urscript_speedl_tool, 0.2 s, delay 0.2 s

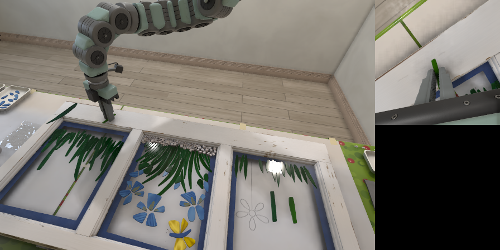R -278 551 598, 0 100 0, 84 0 -54, 9. Base. Camera 598, 2 70 71, 100 -3 0

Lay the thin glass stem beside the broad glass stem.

speedl(in_tool([0.001, 0.001, -0.014, 0.00, 0.00, 0.00]), a=5)
rq_move(255)
set_base([0.000, 0.000, 0.00])
